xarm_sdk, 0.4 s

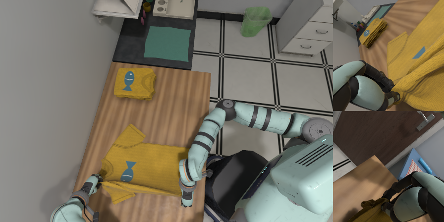R 255 231 97, 0 0 -100, -61 79 0, 0, tips 12 40 101, 19 47 105, 1 45 104. L 553 459 97, 0 0 -100, -60 80 0, 0, tips 16 -35 103, 18 -48 106, 8 -46 105. Base. Camera 365 237 901, 25 -25 -93, -71 -71 0
right.set_servo_cartesian([255.1, 231.1, 97.1, 179.9, -0.1, -142.5])
right.set_gripper_position(0)
right.move_thumb(11.8, 39.8, 100.6)
right.move_index(18.5, 47.0, 105.1)
right.move_middle(0.7, 45.0, 104.0)
left.set_servo_cartesian([553.3, 458.6, 96.6, 179.9, 0.0, -142.9])
left.set_gripper_position(0)
left.move_thumb(16.4, -35.4, 102.7)
left.move_index(18.4, -47.8, 105.5)
left.move_middle(7.5, -45.9, 105.1)
base.move(0.0, 0.0, 0.0)

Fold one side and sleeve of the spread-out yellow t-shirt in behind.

right.set_servo_cartesian([250.8, 225.7, 151.5, 179.9, -0.2, -142.5])
right.move_thumb(17.8, 67.7, 81.6)
right.move_index(15.4, 21.1, 90.0)
right.move_middle(4.3, 33.9, 98.0)
left.set_servo_cartesian([549.4, 454.3, 150.7, 179.9, -0.1, -142.9])
left.move_thumb(19.0, -68.4, 81.1)
left.move_index(15.3, -20.3, 89.4)
left.move_middle(3.9, -32.4, 97.6)
